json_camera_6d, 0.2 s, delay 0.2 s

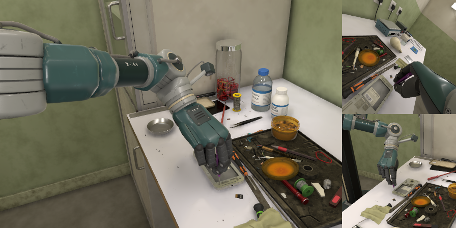R 95 106 594, 20 89 42, 56 24 -79, 0, tips 15 40 124, 24 55 126, 6 50 124, -10 41 61, -21 40 55. Camera 447, -8 -87 -49
{"arm": {"position": [0.095, 0.106, 0.594], "rotation": [0.801, -0.396, 0.449, 0.563, 0.243, -0.790], "gripper": 0.000, "thumb": [0.015, 0.040, 0.124], "index": [0.024, 0.055, 0.126], "middle": [0.006, 0.050, 0.124], "ring": [-0.010, 0.041, 0.061], "little": [-0.021, 0.040, 0.055]}}

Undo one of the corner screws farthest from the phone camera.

{"arm": {"position": [0.093, 0.111, 0.593], "rotation": [0.308, -0.534, 0.788, 0.926, -0.023, -0.378], "gripper": 0.000, "thumb": [0.015, 0.042, 0.123], "index": [0.024, 0.053, 0.125], "middle": [0.006, 0.050, 0.124], "ring": [-0.010, 0.041, 0.061], "little": [-0.021, 0.040, 0.056]}}
